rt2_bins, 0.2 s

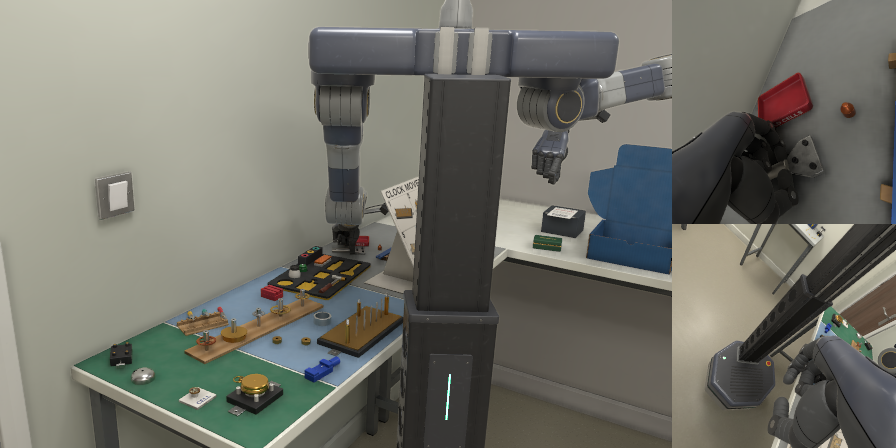R 346 -327 301, 0 0 -100, -88 47 0, 8, tips 17 31 107, 18 63 108, 6 43 74, -10 41 66, -22 39 60. L 638 177 -4, 0 0 -100, -99 -16 0, 0, tips 18 -35 105, 21 -57 107, 6 -43 69, -10 -40 61, -21 -39 55. Base. Camera -1199 204 666, 95 1 -30, 2 -100 2

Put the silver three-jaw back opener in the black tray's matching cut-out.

0 128 128 128 128 128 128 235 128 128 128 128 128 128 128 128 128 128 128 128 128 128 128 128 128 130 128 128 128 255 128 130 129 127 126 128 128 128 126 128 128 127 128 128 127 128 128 128
